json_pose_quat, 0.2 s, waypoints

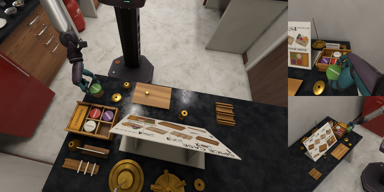R 627 24 143, 11 58 -81, 99 -16 2, 35, tips 15 13 125, 15 80 126, 6 45 63, -10 42 57, -22 41 51. Base. Camera 894 329 699, -44 -9 -90, -20 98 0
{"arm": {"position": [0.627, 0.024, 0.143], "rotation": [0.195, -0.722, -0.618, -0.242], "gripper": 0.035, "thumb": [0.015, 0.013, 0.125], "index": [0.015, 0.080, 0.126], "middle": [0.006, 0.045, 0.063], "ring": [-0.010, 0.042, 0.057], "little": [-0.022, 0.041, 0.051]}, "base": [0.000, 0.000, 0.000]}

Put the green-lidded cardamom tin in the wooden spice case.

{"arm": {"position": [0.678, 0.049, 0.148], "rotation": [0.167, -0.778, -0.547, -0.259], "gripper": 0.020, "thumb": [0.016, 0.025, 0.123], "index": [0.016, 0.069, 0.125], "ring": [-0.011, 0.042, 0.057], "little": [-0.021, 0.041, 0.051]}}
